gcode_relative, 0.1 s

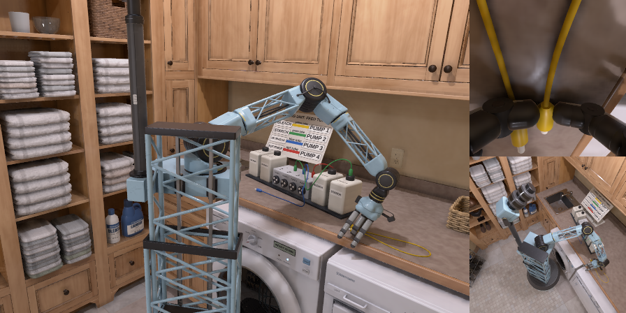R 257 -611 964, 9 33 -94, -89 45 7, 10, tips 0 -20 156, 30 108 169, 0 14 159, -30 108 169. Base. Camera -1172 -322 1669, 95 16 -27, 18 -98 2

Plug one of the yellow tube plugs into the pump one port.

G91 G1 X0.0 Y0.0 Z0.0 A0.0 B0.0 C0.0 S0.0
M100 (index) 0.0 -2.6 1.4
M100 (ring) 0.0 -2.7 1.5
